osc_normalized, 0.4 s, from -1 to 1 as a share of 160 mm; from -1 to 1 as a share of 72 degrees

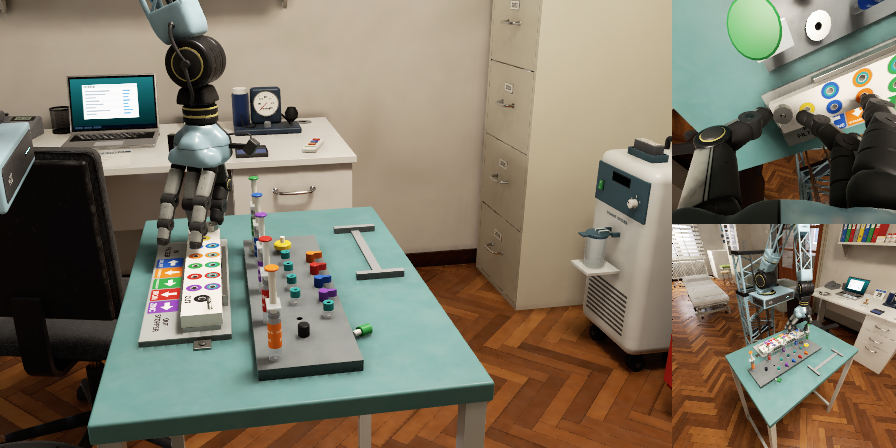R 488 -49 61, 0 0 -100, -54 -84 0, 34, tips 0 -30 176, 30 105 171, 0 27 178, -30 105 171. Camera 395 -1228 466, 25 91 -34, 96 -27 -1

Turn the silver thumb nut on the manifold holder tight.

[0.001, -0.006, -0.001, -0.004, 0.000, 0.424, 0.70, 0.000, 0.051, 0.000, 0.000, 0.067, -0.053, 0.000, -0.042, 0.000, 0.000, 0.074, -0.064]
